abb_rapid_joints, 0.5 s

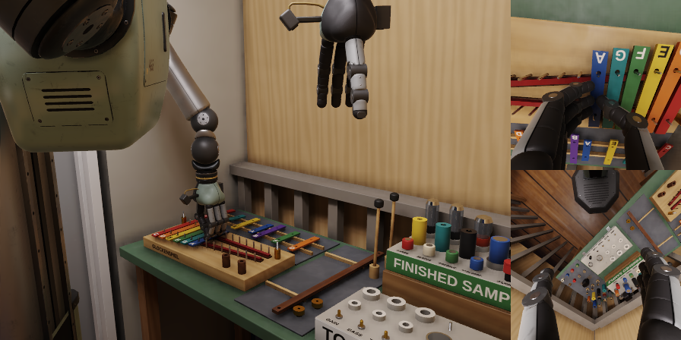R joints 132 18 -105 117 -71 35 99, 410 -33 466, 0 0 -100, 0 100 0, 126, tips 0 -75 145, 23 74 147, 0 74 147, -23 74 147. L joints 65 103 -126 115 -31 -16 45, 160 521 61, 0 0 -100, -70 71 0, 1, tips 0 10 145, 23 -11 147, 0 -9 145, -23 -11 147. Torso joints 912. Base. Camera 251 -706 531, 3 97 -24, 100 -4 -3
T_ROB_R: MoveAbsJ [131.7,18.4,-104.6,116.8,-70.6,34.8,99.4], vmax, fine, tool0;
T_ROB_R: g_MoveTo 126.1;
T_ROB_R: Set_thumb [0.0,-75.3,145.1];
T_ROB_R: Set_index [23.0,73.6,146.7];
T_ROB_R: Set_middle [0.0,73.6,146.7];
T_ROB_R: Set_ring [-23.0,73.6,146.7];
T_ROB_L: MoveAbsJ [65.3,103.2,-125.8,115.0,-31.1,-16.1,45.3], vmax, fine, tool0;
T_ROB_L: g_MoveTo 1.5;
T_ROB_L: Set_thumb [0.0,9.7,145.2];
T_ROB_L: Set_index [23.0,-11.0,147.1];
T_ROB_L: Set_middle [0.0,-9.4,145.0];
T_ROB_L: Set_ring [-23.0,-10.8,147.3];
Set_torso [912.5];
Set_base [0.0,0.0,0.0];

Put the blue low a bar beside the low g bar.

T_ROB_R: MoveAbsJ [131.7,18.3,-104.6,116.7,-70.7,34.9,99.3], vmax, fine, tool0;
T_ROB_L: MoveAbsJ [62.5,102.5,-123.9,114.8,-30.2,-15.8,45.7], vmax, fine, tool0;
T_ROB_L: g_MoveTo 9.8;
T_ROB_L: Set_thumb [0.0,15.8,145.2];
T_ROB_L: Set_index [23.0,-14.0,147.0];
T_ROB_L: Set_middle [0.0,-14.5,147.0];
T_ROB_L: Set_ring [-23.0,-13.8,147.3];
Set_base [-0.1,0.0,0.0];
